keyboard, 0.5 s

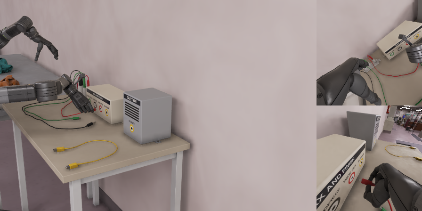R -356 657 1906, 41 87 28, 55 0 -83, 3, tips 18 33 106, 18 58 108, 6 45 63, -10 43 56, -22 42 51. L -637 395 2080, 0 100 0, -83 0 -55, 96, tips 15 12 123, 21 -106 124, 4 -106 125, -13 -107 122, -28 -104 102. Base. Camera 702, 1 31 95, 100 -2 0

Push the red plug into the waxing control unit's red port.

R> d8 w6 x3
